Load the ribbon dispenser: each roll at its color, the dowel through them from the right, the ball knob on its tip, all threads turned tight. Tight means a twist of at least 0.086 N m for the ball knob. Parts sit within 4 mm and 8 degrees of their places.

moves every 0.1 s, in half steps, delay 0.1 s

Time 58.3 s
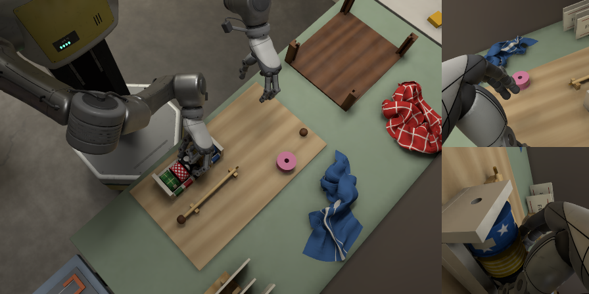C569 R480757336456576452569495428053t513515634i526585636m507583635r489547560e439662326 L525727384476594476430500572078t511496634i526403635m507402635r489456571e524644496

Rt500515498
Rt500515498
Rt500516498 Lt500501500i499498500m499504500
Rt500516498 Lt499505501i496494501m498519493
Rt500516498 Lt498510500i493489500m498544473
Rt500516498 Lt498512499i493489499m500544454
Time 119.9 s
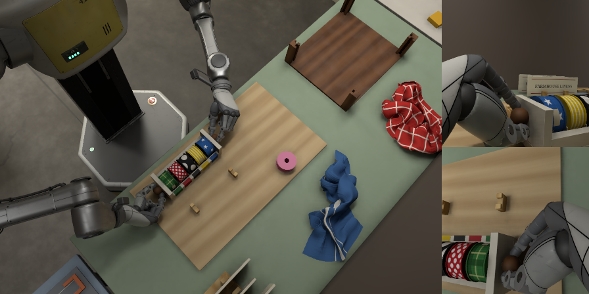C569 R456759313527552581558559443013t515530634i517570636m507549567r489546560e338715284 L498759357472553420441556558013t515470635i517431636m507452568r489454560e481751496

R495496507471500469500t500498500i500503500 L507498502528500529500t500502500i501497500
R492496507471500469500t500498500 L506498500530500529500
R494496505472500471500 L503498500532500528500t500502500
R495498507472500471500m500499503r500499502 L503498500531500526500t500501500i499499500m500501505r500502504
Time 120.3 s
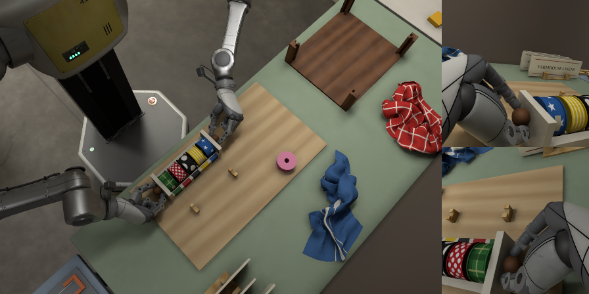C569 R456758313538561570567533434016t515528634i517572636m507549567r489546560e330721291 L499758357459560431432530567016t515472634i518428636m507452568r489454560e518724493

R495498507471500469500m500498507r500499506 L504498499531500526500i499499500m500501506r500503507
R495498507473502468500m500498508r500499507 L503498497529500528500t500499500i499499500m500500506r500502508
R495498507473502468500m500499507r500499506 L503498497529502528500m500499505r500501506
R495500507471500469500m500500505r500499505 L503498497529502528500m500499504r500500504
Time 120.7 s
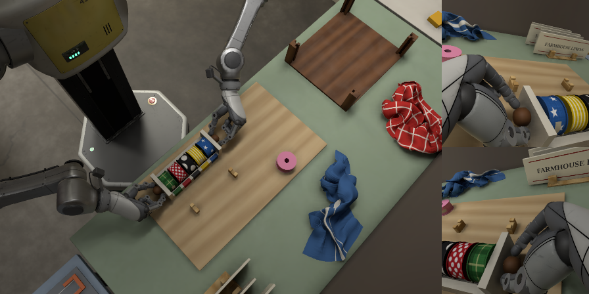C569 R456758313551565557571505430016t515528634i517573636m507547574r489545565e323731302 L499759357446564445429501570017t515473634i517427636m507453573r489456567e532705484

R495500507471500469500m500501504r500499504 L503498497529500528500e543410442
R494502505472500471500m500500502r500499503 L503500497531500526500m500500502r500500502
R494502505472500471500m500500502 L503500497531500526500m500500502r500500501
R494502505471500469500 L503500497529500528500
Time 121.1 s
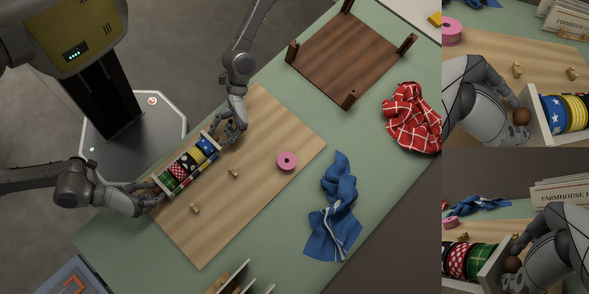C569 R456758314565563543569475432016t515528634i517573636m507547579r489544571e318741317 L500759357433561458432471567017t515472634i517426636m507452577r489457571e540688473

R495500507473502468500 L502500496529502528500m500501502
R494502505473502468500 L500500497529502528500
R495504504474500472500 L500500497529500525500
R497502503483500483500 L502500499519500516500
